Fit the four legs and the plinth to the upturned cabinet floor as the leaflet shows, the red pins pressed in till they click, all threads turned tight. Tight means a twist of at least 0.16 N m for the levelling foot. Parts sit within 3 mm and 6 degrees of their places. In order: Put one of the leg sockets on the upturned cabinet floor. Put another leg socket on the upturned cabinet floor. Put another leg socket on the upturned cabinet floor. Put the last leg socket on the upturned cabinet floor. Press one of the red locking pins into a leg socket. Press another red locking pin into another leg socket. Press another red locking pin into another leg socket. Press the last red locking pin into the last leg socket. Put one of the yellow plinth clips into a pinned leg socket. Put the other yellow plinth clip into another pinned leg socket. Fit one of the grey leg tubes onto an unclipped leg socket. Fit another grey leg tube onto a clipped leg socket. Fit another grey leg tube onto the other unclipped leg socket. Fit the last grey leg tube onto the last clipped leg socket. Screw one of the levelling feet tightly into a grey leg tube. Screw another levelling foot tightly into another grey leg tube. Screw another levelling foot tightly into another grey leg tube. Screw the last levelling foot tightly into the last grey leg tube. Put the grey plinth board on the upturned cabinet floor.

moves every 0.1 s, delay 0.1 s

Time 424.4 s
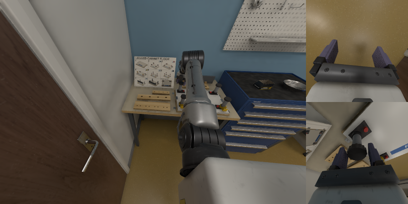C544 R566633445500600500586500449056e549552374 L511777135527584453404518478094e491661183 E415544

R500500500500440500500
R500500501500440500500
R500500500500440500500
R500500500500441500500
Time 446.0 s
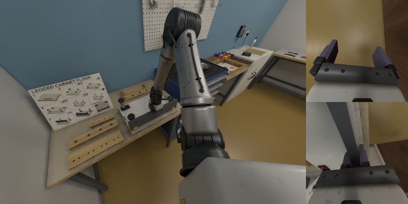C544 R509641365500600500553500415016e529516356 L517777134527584454404518478094e497661182 E415544

hold
hold
hold
hold
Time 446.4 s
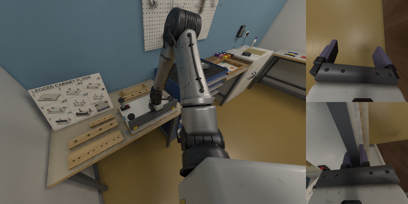C544 R506641369500600500554500416016e525516360 L515777138527584454404518477094e494660186 E415544

hold
R500500500500500500514
hold
hold
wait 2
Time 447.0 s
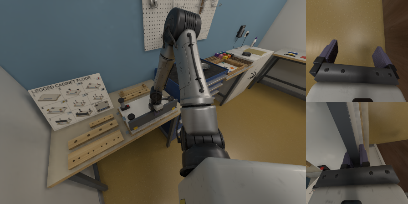C544 R509641365500600500553500415020e529516356 L517777134527584454404518478094e497661182 E415544

hold
hold
R500495500
R500488500
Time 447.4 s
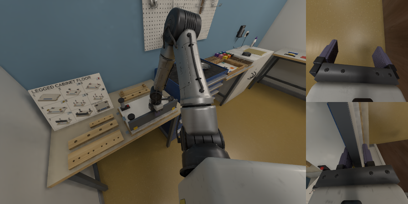C544 R509641365500600500553500415030e529516356 L517777134527584454404518478094e497661182 E415544

R500474499
R501461498
R503452492
R506448484e553475469
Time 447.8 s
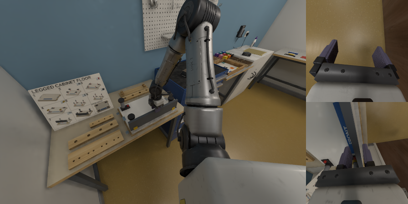C544 R509628364500600500553500415030e539510352 L517777134527584454404518478094e497661182 E415544

R508450477e565485470
R510454474e570498475
R510461476e566510482
R507472482e552516491
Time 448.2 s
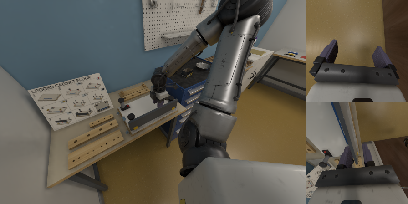C544 R514605354500600500553500415030e571504337 L517777134527584454404519478094e497661182 E415544

R504484489e532515497
R501493496e514508500
Re503502501
hold
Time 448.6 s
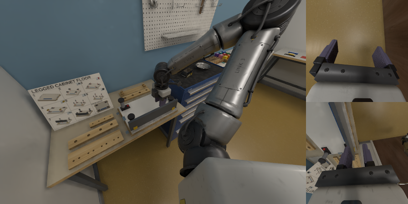C544 R515601351500600500553500415030e580508336 L517777134527584454404518478094e496661182 E415544

hold
hold
hold
R500500499
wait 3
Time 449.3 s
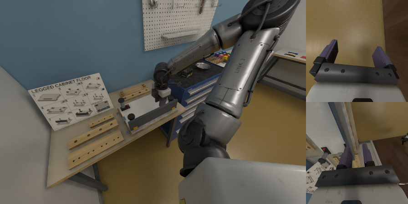C544 R515601351500600500553500415030e580508336 L517777134527584454404518478094e497661182 E415544

hold
hold
hold
hold
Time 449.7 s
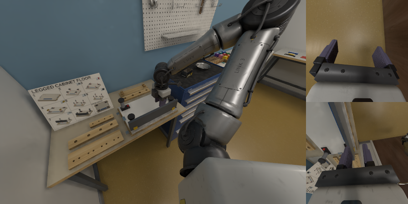C544 R515601351500600500553500415030e580508336 L517777134527584454404518478094e497661182 E415544

hold
hold
hold
hold
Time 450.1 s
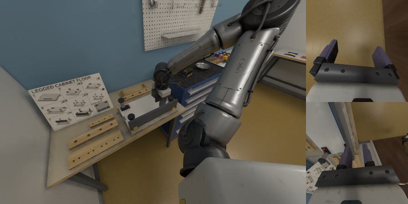C544 R515601351500600500553500415030e580508336 L517777134527584454404518478094e497661182 E415544

done
